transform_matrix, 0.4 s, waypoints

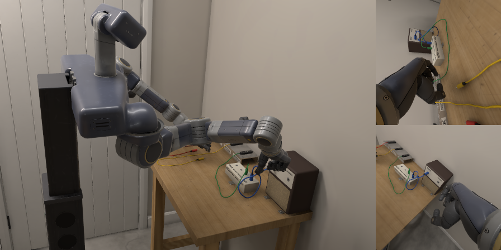R 501 -222 254, -8 20 -98, 94 34 0, 15, tips 18 26 106, 17 68 108, 6 44 74, -10 40 66, -21 39 60. L 538 286 67, 62 8 -78, -23 97 -8, 12, tips 17 -28 106, 17 -66 108, 7 -43 74, -10 -40 66, -22 -39 59. Base. Camera -156 -1070 867, 37 84 -41, 93 -37 7
right matrix: -0.336 0.939 -0.075 0.501 0.918 0.344 0.198 -0.222 0.212 -0.002 -0.977 0.254; gripper: 0.015; thumb: 0.018 0.026 0.106; index: 0.017 0.068 0.108; middle: 0.006 0.044 0.074; ring: -0.010 0.040 0.066; little: -0.021 0.039 0.060
left matrix: -0.748 -0.230 0.622 0.538 -0.232 0.969 0.080 0.286 -0.622 -0.085 -0.779 0.067; gripper: 0.012; thumb: 0.017 -0.028 0.106; index: 0.017 -0.066 0.108; middle: 0.007 -0.043 0.074; ring: -0.010 -0.040 0.066; little: -0.022 -0.039 0.059
base: 0.000 0.000 0.000

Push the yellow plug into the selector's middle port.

right matrix: -0.336 0.939 -0.075 0.501 0.918 0.344 0.199 -0.222 0.213 -0.002 -0.977 0.254; thumb: 0.017 0.026 0.106; index: 0.017 0.068 0.107
left matrix: -0.716 -0.080 0.693 0.528 -0.058 0.997 0.056 0.307 -0.695 0.000 -0.719 0.046; thumb: 0.017 -0.027 0.107; index: 0.018 -0.066 0.108; ring: -0.010 -0.040 0.065; little: -0.021 -0.039 0.059
